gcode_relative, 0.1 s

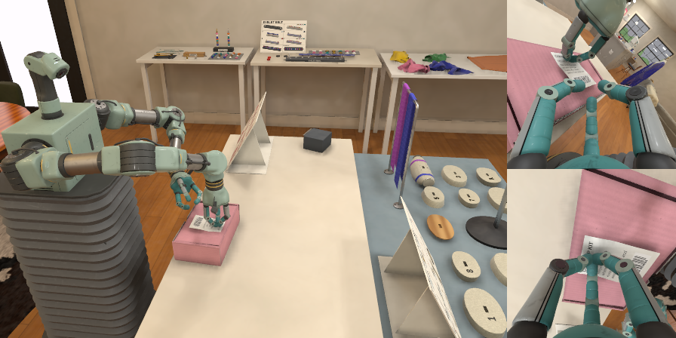R 557 -25 95, 1 0 -100, -94 35 -1, 0, tips 0 -5 146, 6 5 146, -6 5 146. L 442 43 129, 51 -84 -18, -19 -32 93, 24, tips 0 20 147, 17 -10 146, -18 -10 147. Base. Camera 843 -1144 942, -12 87 -48, 99 13 -2

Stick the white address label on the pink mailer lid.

T1 G91 G1 X0.0 Y0.0 Z0.0 A0.0 B0.0 C0.0 S0.6
T2 G91 G1 X1.7 Y14.9 Z3.6 A0.0 B0.0 C0.0 S24.1
